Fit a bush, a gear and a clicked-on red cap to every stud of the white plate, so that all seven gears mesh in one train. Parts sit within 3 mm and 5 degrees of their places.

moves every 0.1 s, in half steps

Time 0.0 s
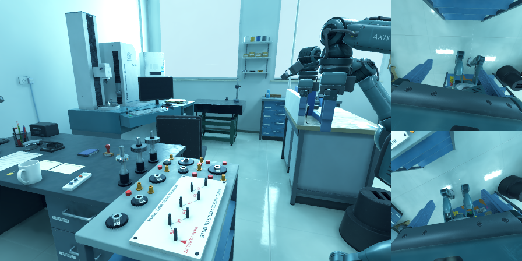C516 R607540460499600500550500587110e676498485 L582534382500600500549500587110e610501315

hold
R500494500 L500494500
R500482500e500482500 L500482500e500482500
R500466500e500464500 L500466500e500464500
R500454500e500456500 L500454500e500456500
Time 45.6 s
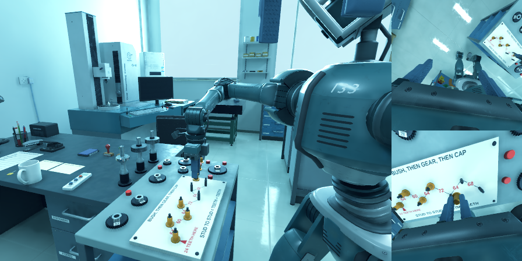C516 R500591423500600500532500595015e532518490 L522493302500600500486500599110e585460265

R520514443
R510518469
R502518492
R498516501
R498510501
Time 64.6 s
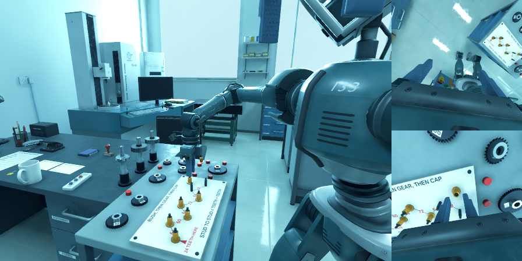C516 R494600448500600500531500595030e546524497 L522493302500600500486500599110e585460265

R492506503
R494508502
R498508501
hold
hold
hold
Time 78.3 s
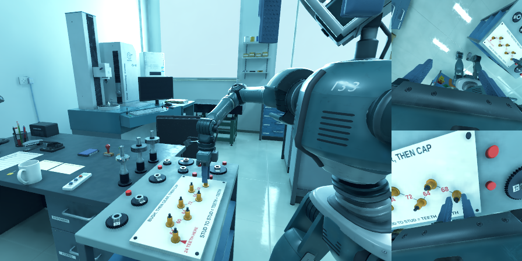C516 R509603442500600500531500595023e550525499 L522493302500600500486500599110e585459265

R474460540
R457470565
R447484582
R444496588
R444500588
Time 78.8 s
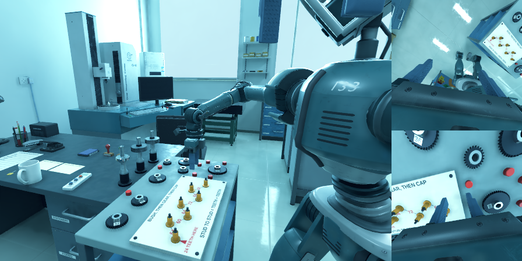C516 R496597462500600500531500595044e556522501 L522493302500600500486500599110e585459265

R444508586
R447518582
R455526569
R471534543
R487532521
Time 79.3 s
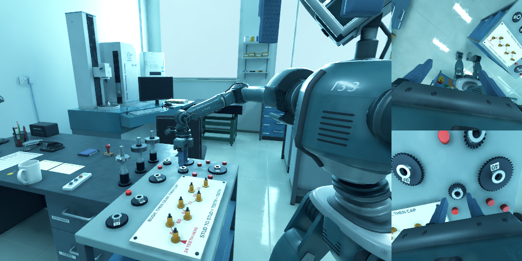C516 R485604480500600500531500595044e553524500 L522493302500600500486500599110e585459265

R497520507
R500510500
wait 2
R500500500
hold
R500506500
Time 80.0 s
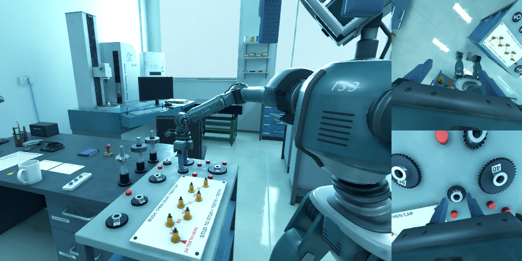C516 R485606480500600500531500595044e552524500 L522493302500600500486500599110e585459265

R500520500
R499526498
R499516498
hold
hold
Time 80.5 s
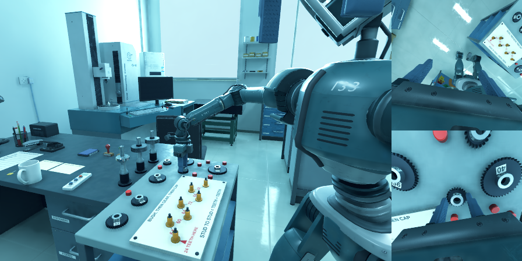C516 R485610480500600500531500595044e551525499 L522493302500600500486500599110e585459265

R500500500500500500460
R500500500500500500460
R500500500500500500460
hold
hold
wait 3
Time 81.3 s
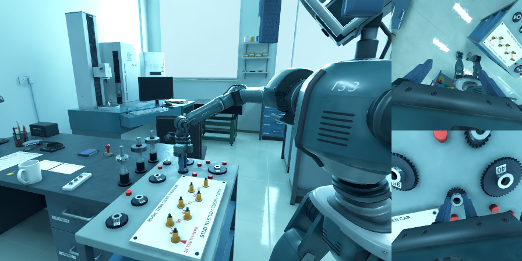C516 R485610480500600500531500595028e551525499 L522493302500600500486500599110e585459265

R501476497
R501450487
R499432460
R500430432
R500448411e473492492
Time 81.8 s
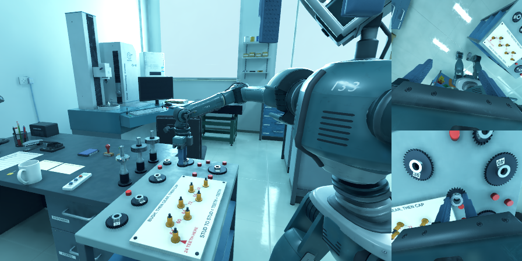C516 R485599473500600500531500595028e552523500 L522493302500600500486500599110e585459265

R501468398e457494483
R500484389500498500500
R500494389
R501500391
R500500389
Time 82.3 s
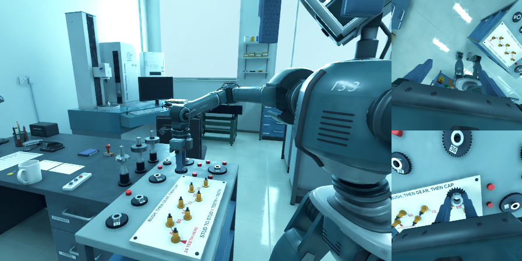C516 R485593442500600500531500595028e537524493 L522493302500600500486500599110e585459265

R502498388500498500500
R501498391e431502445
R500500389
R498500390
R501500391499498498500
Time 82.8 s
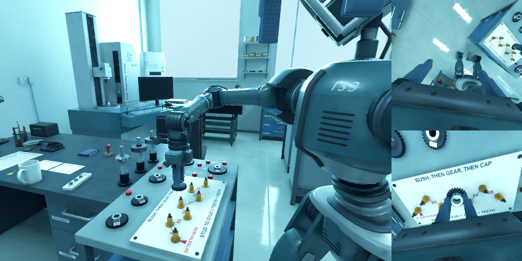C516 R485593411500600501530499595028e518526476 L522493302500600500486500599110e585459265

R501498391
R501498391
R500500389498498501500
R501504393
R502508402
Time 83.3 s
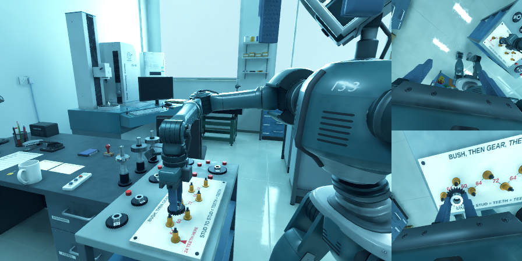C516 R485593380500600500528500596028e505529451 L522493302500600500486500599110e585459265

R500518432
R499526467
R499522491
R500512500
hold
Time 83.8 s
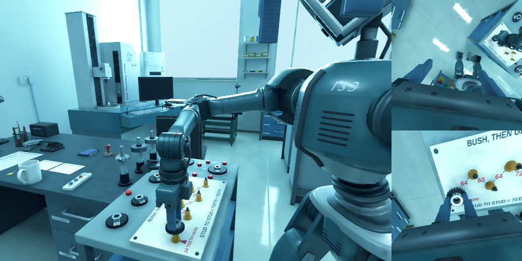C516 R485598370500600500528500596028e503533442 L522493302500600500486500599110e585459265

R500500500
hold
hold
R500506500500504500500
R500516500500508500500
R500524500500506500500
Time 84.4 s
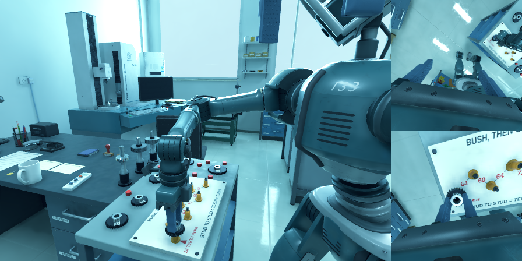C516 R485600370500600500531500595028e503534442 L522493302500600500486500599110e585459265

R500528500
R500526500
R500518500
R500510500
hold
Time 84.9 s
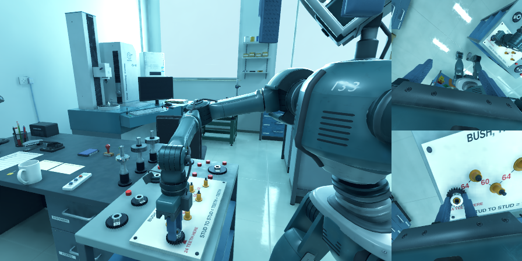C516 R485606370500600500532500595028e503536441 L522493302500600500486500599110e585459265

hold
R500502500500500500510
R500502500500500500508
hold
hold
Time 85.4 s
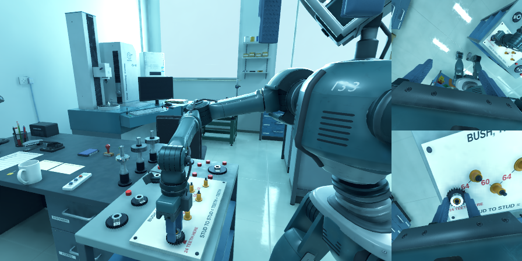C516 R485606370500600500532500595036e503537441 L522493302500600500486500599110e585460265

R500486500
R501462502
R500454524500502500507
R499466566
R500480597500502500500
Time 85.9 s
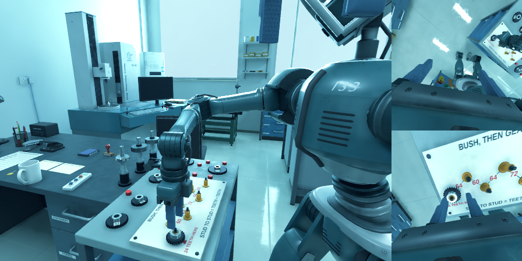C516 R485598377500600500533500595043e504532448 L522493301500600500486500599110e585459265

R503494609500504500500e534484593
R502500610e542482595
R502500610500502500500
R503500611502504499500
R502500610
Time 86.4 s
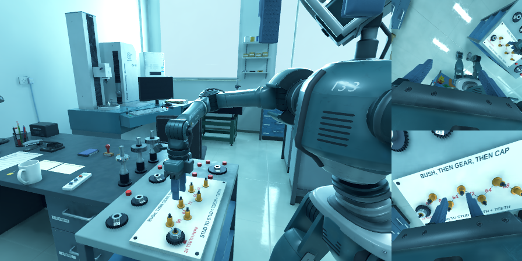C516 R485597408500600500536500593043e517528474 L522493302500600500486500599110e585460265

R502502607500504500500
R503502609500504500500
R503500611502504499500
R502500610
R501500608500502500500
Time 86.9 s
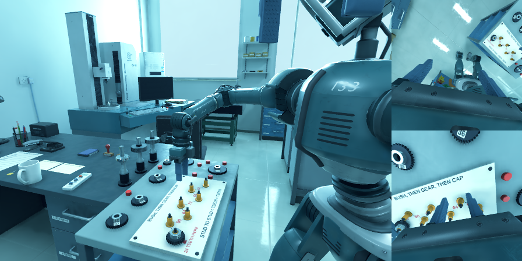C516 R486597438500600500538500592043e536526492 L522493302500600500486500599110e585460265

R500500611500504500500
R500500611
R501500608500504500500
R502500610
R502500610502504499500
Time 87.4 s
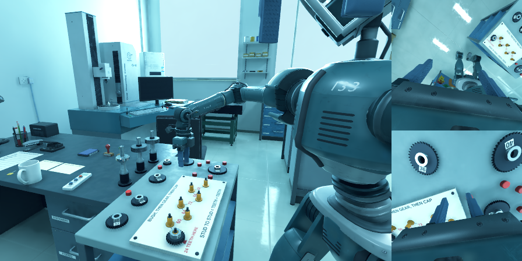C516 R487597469500600499541501591043e552523500 L522493302500600500486500599110e585460265

R502502610502504499500
R502504610501506502500
R501510608501506502500
R502518603
R503526583
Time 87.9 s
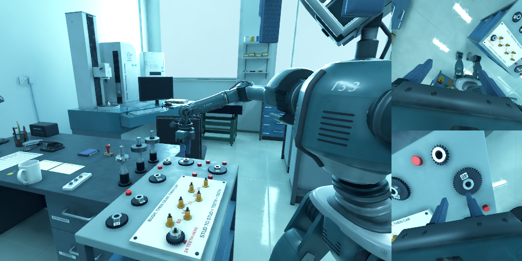C516 R488599498500600500545500589043e559522502 L522493302500600500486500599110e585460265

R500534550
R499532520
R499518506
R500508500
hold
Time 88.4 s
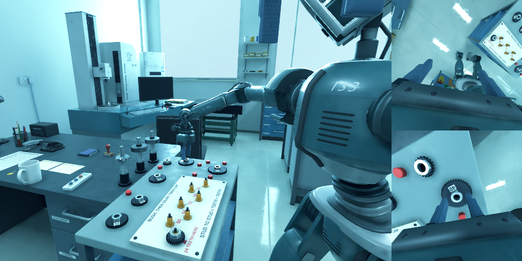C516 R488606505500600500545500589043e557523502 L522493302500600500486500599110e585460265

hold
hold
R500514500
R500528500500500500460
R500522500500500500460
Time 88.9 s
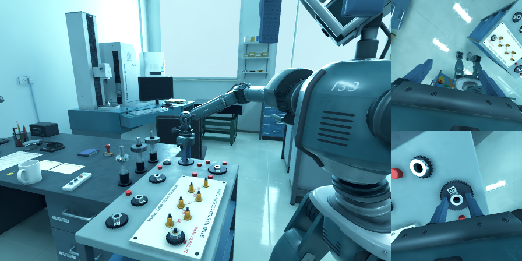C516 R488609505500600500545500589038e556524501 L522493302500600500486500599110e585460265

R501508502500500500460
R500500500500500500467
hold
hold
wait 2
R499476496
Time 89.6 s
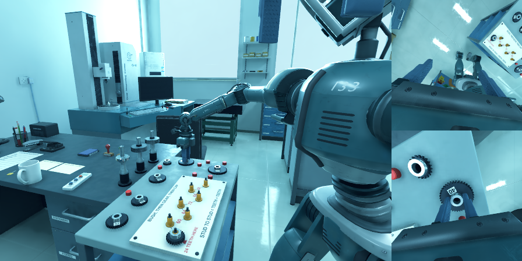C516 R488610505500600500545500589028e556524501 L522493302500600500486500599110e585459265

R498450487
R496430462
R496426433
R494444412500496500500
R494464398500492500500
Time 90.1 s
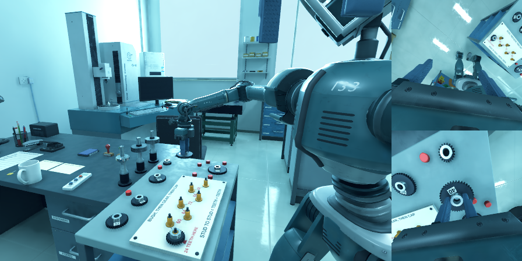C516 R487594489500600501543499590028e559522502 L522493302500600500486500599110e585459265

R494484391500492500500e471500493
R493492389499494498500e462500490
R493496389497494499500e452502486
R494498391498494501500
R492496392500494500500
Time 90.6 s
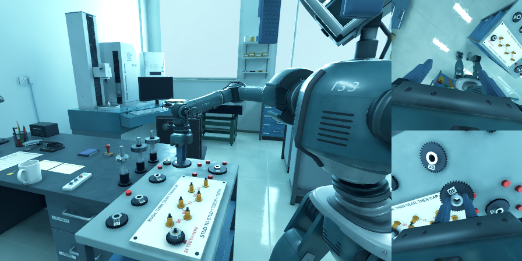C516 R485593462500600500538500592028e548523499 L522493302500600500486500599110e585460265

R493498389500494500500
R494498391500494500500
R492498392500494500500
R492498392498494501500e429502449
R494498391497494499500
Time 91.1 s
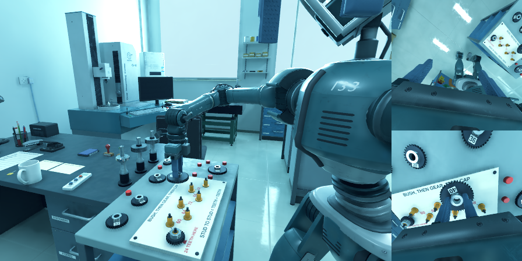C516 R482593428500600500532500595028e530525487 L522493302500600500486500599110e585459265

R494496391500494500500
R494496391500494500500
R492498392500492500500
R494500391500492500500
R493502394498494501500
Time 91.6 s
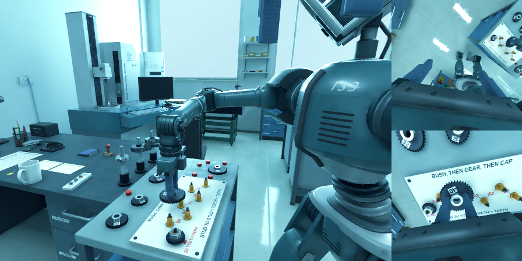C516 R480593398500600501526499597028e512527467 L522493302500600500486500599110e585459265

R493506401498496501500
R497516435
R498524468
R499520491
R500510500
